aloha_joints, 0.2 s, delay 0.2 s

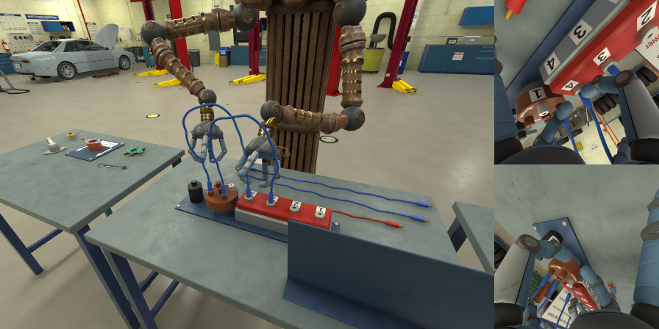R joints 54 86 -135 121 20 -44 -12, 603 -213 106, 48 20 -86, -43 90 -3, 26, tips 0 -23 163, 143 0 160, 0 23 163, -145 0 159. L joints 44 22 -84 107 -6 -80 -44, 705 43 119, 64 1 -77, 0 100 1, 27, tips 0 23 163, 146 0 157, 0 -24 163, -149 0 154. Torso joints 533. Base. Camera 1316 283 592, -79 -34 -51, -39 92 -2
[0.760, 0.392, -1.470, 1.864, -0.098, -1.395, -0.774, 0.14, 0.000, 0.023, 0.163, 0.146, 0.000, 0.157, 0.000, -0.024, 0.163, -0.149, 0.000, 0.154, 0.948, 1.496, -2.349, 2.120, 0.357, -0.776, -0.211, 0.13, 0.000, -0.023, 0.163, 0.143, 0.000, 0.160, 0.000, 0.023, 0.163, -0.145, 0.000, 0.159, 0.533, 0.000, 0.000, 0.000]

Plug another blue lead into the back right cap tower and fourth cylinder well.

[1.046, 0.418, -1.819, 2.036, -0.063, -1.509, -0.700, 0.13, 0.000, 0.023, 0.163, 0.146, 0.000, 0.157, 0.000, -0.024, 0.162, -0.151, 0.000, 0.152, 0.942, 1.496, -2.347, 2.118, 0.361, -0.778, -0.211, 0.13, 0.000, -0.023, 0.163, 0.147, 0.000, 0.156, 0.000, 0.023, 0.163, -0.147, 0.000, 0.157, 0.533, 0.000, 0.000, 0.000]
